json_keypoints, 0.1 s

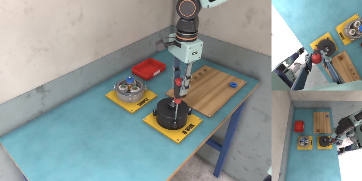R 444 136 1095, 1 0 -100, 95 -30 1, 32. Base. Camera 83 720 1583, 56 -57 -60, -72 -70 -1
{"arm": {"points": [443.1, 136.5, 1214.7, 418.9, 144.2, 1094.6, 468.7, 128.5, 1094.9]}, "base": [0.0, 0.0, 0.000]}

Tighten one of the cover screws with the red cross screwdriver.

{"arm": {"points": [443.2, 136.8, 1212.8, 436.3, 144.5, 1092.8, 450.1, 130.0, 1092.7]}}
